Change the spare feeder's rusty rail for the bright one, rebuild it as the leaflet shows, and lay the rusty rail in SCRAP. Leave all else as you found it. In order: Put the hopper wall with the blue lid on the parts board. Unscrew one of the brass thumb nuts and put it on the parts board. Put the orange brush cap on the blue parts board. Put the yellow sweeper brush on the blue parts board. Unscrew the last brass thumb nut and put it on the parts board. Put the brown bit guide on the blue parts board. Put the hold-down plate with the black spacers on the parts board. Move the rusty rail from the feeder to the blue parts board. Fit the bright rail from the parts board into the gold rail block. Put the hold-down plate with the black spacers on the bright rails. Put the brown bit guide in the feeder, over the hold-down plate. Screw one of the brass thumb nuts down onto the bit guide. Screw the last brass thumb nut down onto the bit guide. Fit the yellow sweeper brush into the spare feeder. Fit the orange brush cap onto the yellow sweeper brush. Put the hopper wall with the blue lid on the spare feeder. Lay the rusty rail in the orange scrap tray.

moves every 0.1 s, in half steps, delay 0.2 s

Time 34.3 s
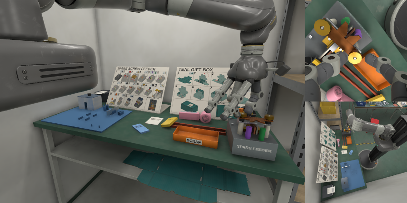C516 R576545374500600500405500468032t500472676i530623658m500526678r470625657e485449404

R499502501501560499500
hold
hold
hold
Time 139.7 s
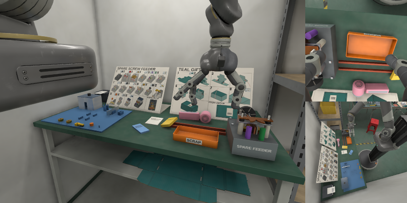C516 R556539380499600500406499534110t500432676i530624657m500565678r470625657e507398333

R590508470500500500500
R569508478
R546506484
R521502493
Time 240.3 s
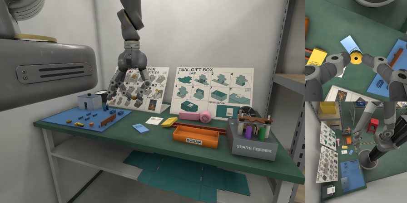C516 R484537406500600500400500505019t500478676i530595676m500520677r470595676e482386351

R604496464500492497500e540510458
R604496467500492500500e543514458
R603496466500492500500e539516463
R603496466499492499500
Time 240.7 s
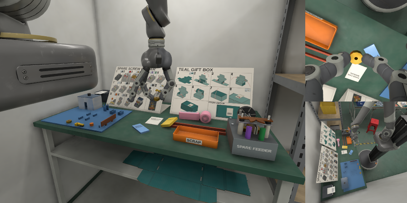C516 R507537398500600500400500499019t500478676i530595676m500520677r470595676e492388341

R603496466499492499500
R603496466500492497500
R603496466501492499500
R603496466500492500500
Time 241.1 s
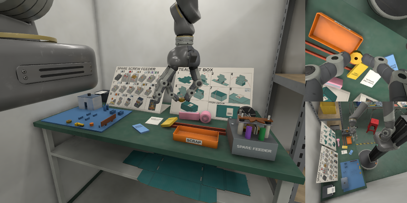C516 R533536389499600500400499492019t500478676i530595676m500520677r470595676e502393331

R604498464499492499500
R604500464500494497500
R598500467500494497500
R590502470500492500500
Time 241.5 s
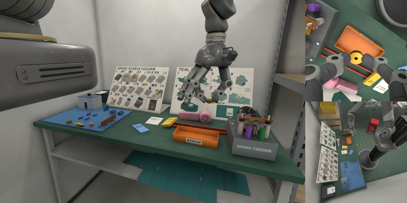C516 R553535382499600500401499486019t500478676i530595676m500520677r470595676e509398326

R570504476500494500500
R548504482500496497500
R522500491
hold
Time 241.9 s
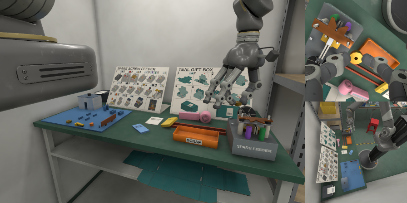C516 R574536375499600500402499480019t500478676i530595676m500520677r470595676e517407322

R500500500
R500500500
R500502500
R500514500
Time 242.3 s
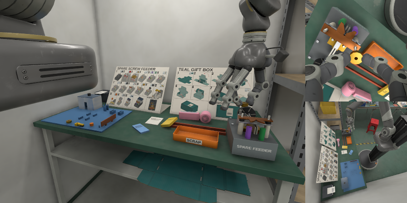C516 R576536374500600500402500480019t500478676i530595676m500520677r470595676e517407322

R501526501
R501526501
R500518503
R499512501
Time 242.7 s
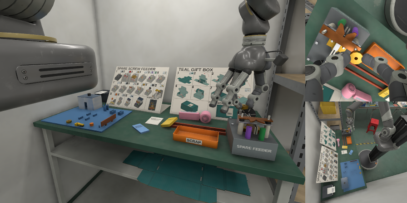C516 R576540374500600500402500480019t500478676i530595676m500520677r470595676e519409322

R500512500
R500514500
R500514500
hold
